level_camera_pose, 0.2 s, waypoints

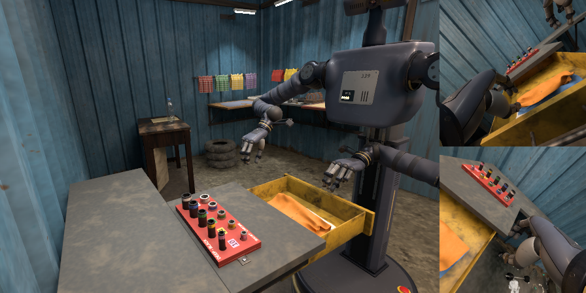R 112 337 883, -18 98 -13, -78 -22 -59, 40, tips 15 19 124, 23 74 125, 7 74 125, -10 40 66, -22 39 59. L 368 394 741, -53 80 -27, 72 60 36, 21, tips 15 -29 125, 23 -65 125, 7 -65 125, -10 -40 66, -21 -39 59. Base. Camera 1207, -2 29 96, 100 5 0
R528584471482598487422478441040t500500500i500500500m500500500r500500500l500500500 L592598435447580473572560536021t500500500i500500500m500500500r500500500l500500500 B500500500

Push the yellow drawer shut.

R523583475481597487422477442041i500500501r500500499l500500499 L596599441442575468566566536022r500500499
